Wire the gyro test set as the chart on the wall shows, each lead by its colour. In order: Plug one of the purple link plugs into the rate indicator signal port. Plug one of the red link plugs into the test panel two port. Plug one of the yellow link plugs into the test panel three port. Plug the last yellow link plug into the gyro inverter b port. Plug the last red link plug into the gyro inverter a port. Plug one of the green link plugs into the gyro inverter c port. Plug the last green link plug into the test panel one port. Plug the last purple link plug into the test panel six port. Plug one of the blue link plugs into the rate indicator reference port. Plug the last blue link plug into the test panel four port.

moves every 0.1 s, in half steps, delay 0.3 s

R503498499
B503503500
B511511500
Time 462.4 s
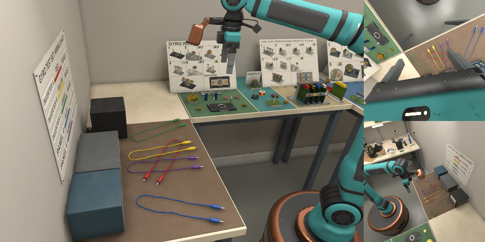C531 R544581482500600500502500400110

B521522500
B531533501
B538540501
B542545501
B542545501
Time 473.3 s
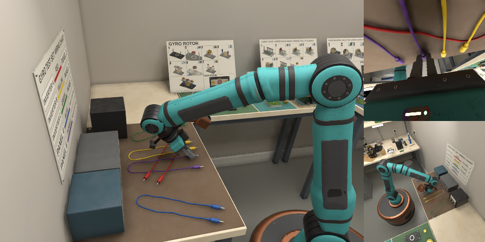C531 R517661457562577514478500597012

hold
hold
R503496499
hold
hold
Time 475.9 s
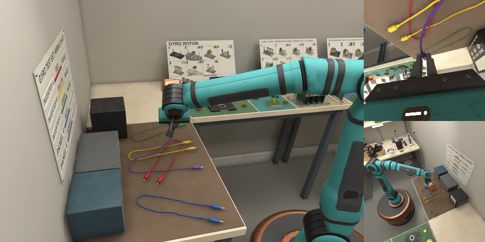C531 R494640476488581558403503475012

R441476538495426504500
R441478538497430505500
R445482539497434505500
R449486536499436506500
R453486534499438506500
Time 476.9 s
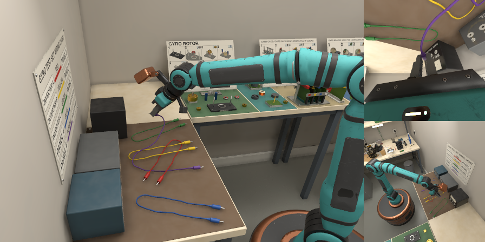C531 R475635489448582524456498410012

R462502523503434511500
R459506524503432511500
R452516520501432513500
R447528516500438512500
R446540507499454509500
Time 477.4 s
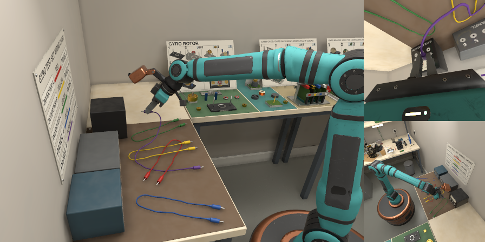C531 R467635493438578502495499400012

R450550497
R460546492
R471536489
hold
R493508496
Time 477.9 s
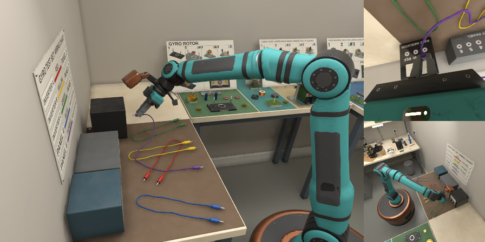C531 R457643495436575484524499403012

hold
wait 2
R498506499
R494514499501498498500
R491524499
R491532499
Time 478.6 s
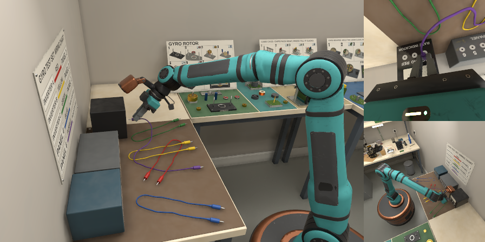C531 R455646494436575484524499403012

R496528500
R498522499
R499512497502500501500
R498504496
R493500496
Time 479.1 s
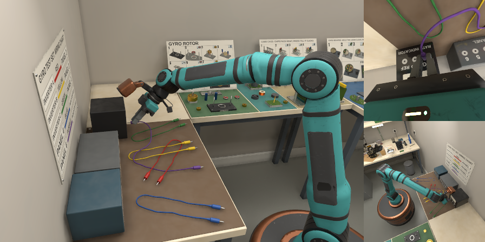C531 R454651494437576483525500403012

R487496494
R483496494
R481496493
R478498493
R476498492
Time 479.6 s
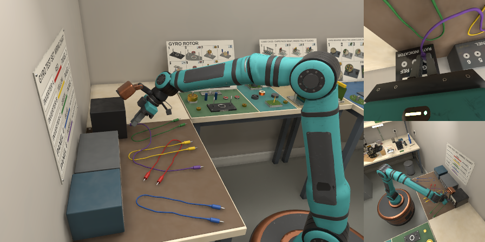C531 R452652494437576484525500403012

R481498493
hold
hold
R492498497
hold
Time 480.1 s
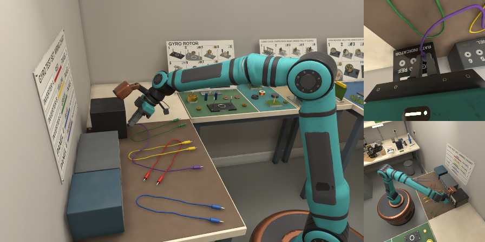C531 R449652493437576484525500403012

hold
hold
hold
R497498498
R503498499
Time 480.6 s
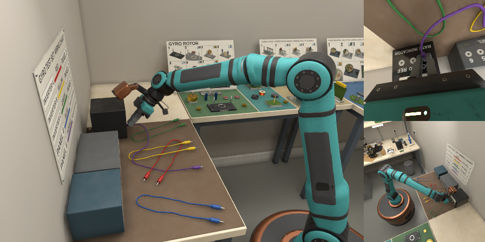C531 R449652493438576484525500403012

hold
hold
hold
R501498498500500500511
hold
hold
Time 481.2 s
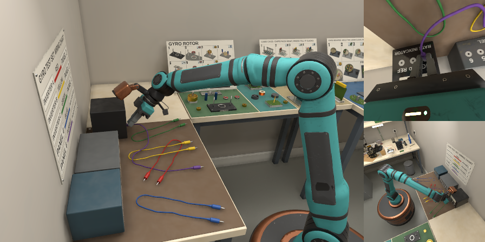C531 R449652493437576484525500403012

hold
R506494499
R513482501
R526466500499498502500
R544446483498490503500
R559434454499478506500
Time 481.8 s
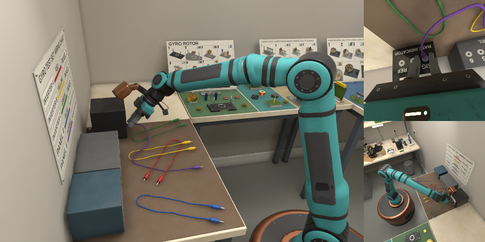C531 R450652493437576484525500403023

R562446409496460510500
R556470365494444513500
R551494336493434512500
R549506320493430512503
R550510314492428509500
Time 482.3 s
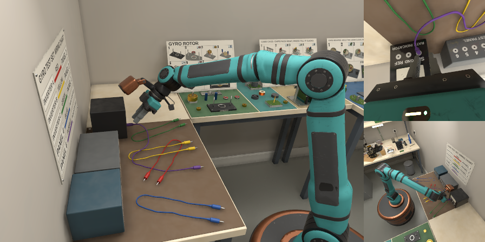C531 R458644486437573475537500407023

R553514314493426507500
R554516316491424506500
R556516325490424505500
R551528348490432505500
R541538377491444504500
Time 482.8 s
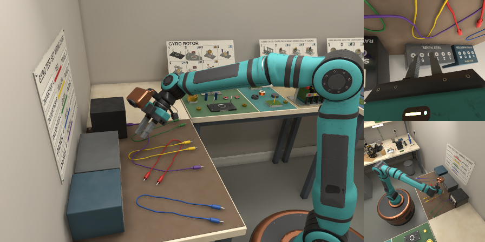C531 R467645453450568447573501432026

R528544418492462502500
R516540451
R509526478497488498500
R506514490498494499500
hold
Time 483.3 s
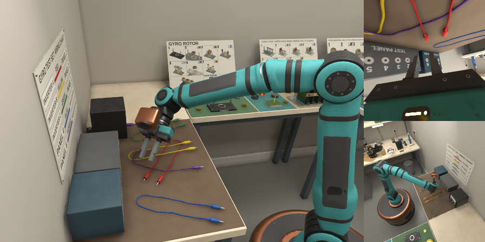C531 R475651429471564428593501464026

hold
hold
hold
R500522493501502498500
R500542488503502499500
